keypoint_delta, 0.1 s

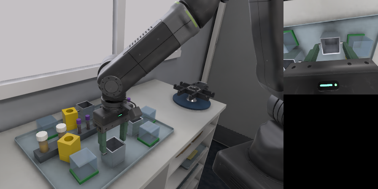R -56 369 440, 0 100 0, -66 0 -75, 68. Base. Camera 1264, 3 42 91, 100 -8 0

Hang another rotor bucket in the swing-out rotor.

R500503500 B500500500
